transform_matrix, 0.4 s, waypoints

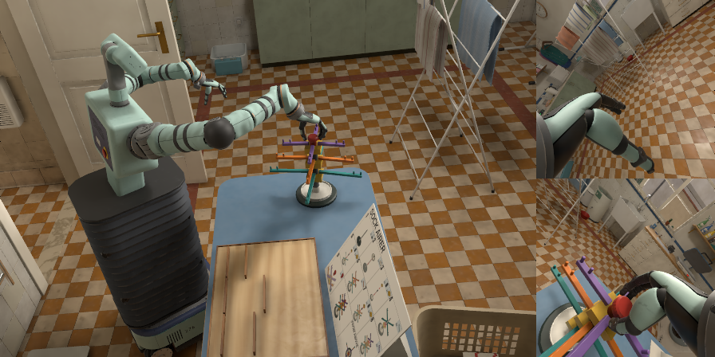R 567 -433 263, 0 0 -100, 87 -49 0, 39, tips 11 14 104, 21 66 105, 5 66 105. L 505 241 150, 0 0 -100, -100 0 0, 81, tips 13 10 103, 18 -89 104, 3 -90 105. Base. Camera -260 -1679 1256, 36 71 -61, 85 -52 -10
right matrix: 0.493 0.870 -0.005 0.567 0.870 -0.493 -0.005 -0.433 -0.006 -0.002 -1.000 0.263; gripper: 0.039; thumb: 0.011 0.014 0.104; index: 0.021 0.066 0.105; middle: 0.005 0.066 0.105
left matrix: 0.000 -1.000 -0.003 0.505 -1.000 0.000 -0.001 0.241 0.001 0.003 -1.000 0.150; gripper: 0.081; thumb: 0.013 0.010 0.103; index: 0.018 -0.089 0.104; middle: 0.003 -0.090 0.105
base: 0.000 0.000 0.000

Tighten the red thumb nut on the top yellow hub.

right matrix: -0.306 0.952 0.000 0.567 0.952 0.306 0.000 -0.435 0.000 0.000 -1.000 0.262; gripper: 0.040; thumb: 0.012 0.013 0.105; index: 0.020 0.066 0.105
left matrix: 0.001 -1.000 -0.003 0.505 -1.000 -0.001 -0.002 0.241 0.002 0.003 -1.000 0.150
